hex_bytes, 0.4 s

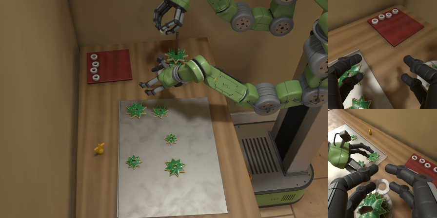R 2 897 1124, -50 64 -58, -76 -1 65, 10, tips 18 -14 145, 18 12 145, -18 20 146, -18 -20 147. L -40 1047 989, -65 65 40, 51 -1 86, 70, tips 18 43 146, 18 -43 146, -18 -43 146, -18 43 146. Base. Camera 2013, 1 78 63, 100 -1 0

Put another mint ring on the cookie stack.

75466A68C7EA80A802EC580080080080080080080080080080080080076F51199BAB380B5CE706800800800800800800800800800800800800800800800
